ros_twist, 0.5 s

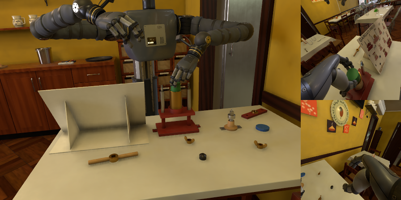R 526 -248 434, 20 54 -81, 93 15 34, 59, tips 15 10 124, 24 84 125, 6 84 125, -10 40 66, -22 39 60. L 410 -34 233, -28 -25 -93, -63 77 -1, 37, tips 14 -20 124, 24 -72 125, 5 -72 125, -10 -43 56, -22 -41 51. Camera 1201 -457 465, -89 33 -33, 37 93 -6

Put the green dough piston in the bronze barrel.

right_twist: {linear: {x: 0.000, y: 0.000, z: 0.000}, angular: {x: 0.00, y: 0.00, z: 0.00}}
right_gripper: {position: 0.059}
right_thumb: {thumb_x: 0.000, thumb_y: 0.000, thumb_z: 0.000}
right_index: {index_x: 0.000, index_y: 0.000, index_z: 0.000}
right_middle: {middle_x: 0.000, middle_y: 0.000, middle_z: 0.000}
right_ring: {ring_x: 0.000, ring_y: 0.000, ring_z: 0.000}
right_little: {little_x: 0.000, little_y: 0.000, little_z: 0.000}
left_twist: {linear: {x: 0.000, y: 0.000, z: -0.023}, angular: {x: 0.00, y: 0.00, z: 0.00}}
left_gripper: {position: 0.022}
left_thumb: {thumb_x: 0.000, thumb_y: 0.000, thumb_z: 0.000}
left_index: {index_x: 0.000, index_y: 0.000, index_z: 0.000}
left_middle: {middle_x: 0.000, middle_y: 0.000, middle_z: 0.000}
left_ring: {ring_x: 0.000, ring_y: 0.000, ring_z: 0.000}
left_little: {little_x: 0.000, little_y: 0.000, little_z: 0.000}
